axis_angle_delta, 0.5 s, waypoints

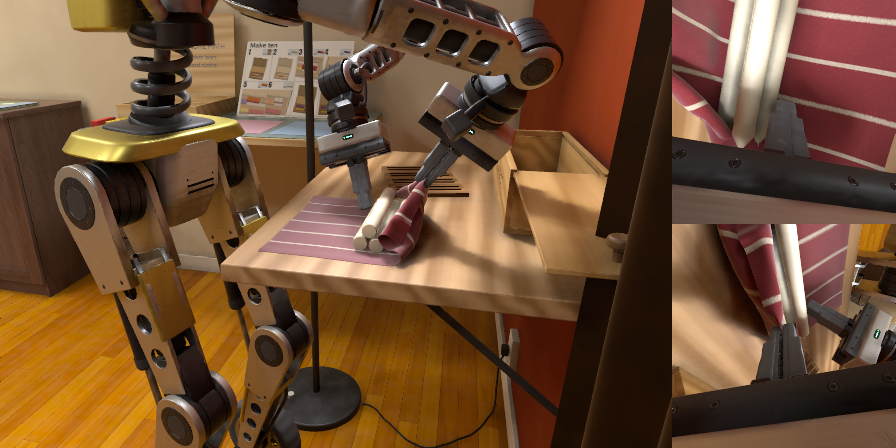R 409 76 89, -59 18 -79, -80 -24 54, 2. L 292 115 21, 38 -28 -88, -91 -27 -31, 0. Base. Camera 645 -569 271, -48 80 -35, 86 51 -1

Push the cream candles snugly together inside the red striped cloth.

right position: -3.2 -0.9 1.2; rotation: 0.27 -0.96 0.00 15.4; gripper: 0.0
left position: 0.0 0.0 0.0
base: 0.0 0.0 0.0
